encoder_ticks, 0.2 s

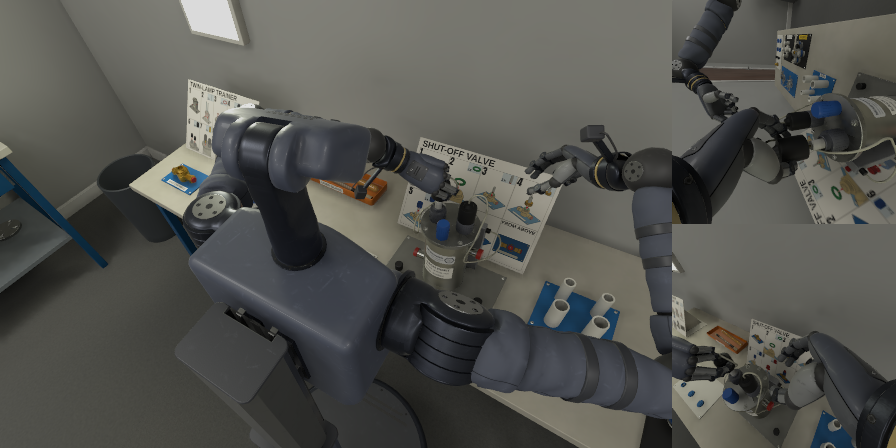R joints 51 67 -27 109 101 -70 35, 502 -241 443, -14 62 -77, 98 21 0, 39, tips 15 20 124, 24 74 126, 6 74 125, -10 40 66, -21 39 59. L joints 89 33 -88 121 59 -44 -20, 485 -52 362, 68 -17 -71, 26 97 1, 34, tips 14 -22 125, 24 -72 126, 6 -72 125, -10 -42 56, -22 -42 51. Torso joints 767. Base. Camera -184 -274 1034, 51 43 -75, 53 -84 -12
2628,2808,1742,3287,3194,1253,2450,39,15,20,124,24,74,126,6,74,125,-10,40,66,-21,39,59,3063,2425,1045,3423,2719,1548,1821,34,14,-22,125,24,-72,126,6,-72,125,-10,-42,56,-22,-42,51,767,0,0,2048

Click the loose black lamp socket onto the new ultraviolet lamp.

2626,2809,1743,3287,3195,1254,2449,40,15,19,124,24,74,126,6,75,125,-10,40,66,-21,39,59,3044,2397,1064,3444,2614,1455,1964,20,18,-54,114,22,-56,122,5,-56,120,-10,-42,56,-21,-42,51,767,0,0,2048
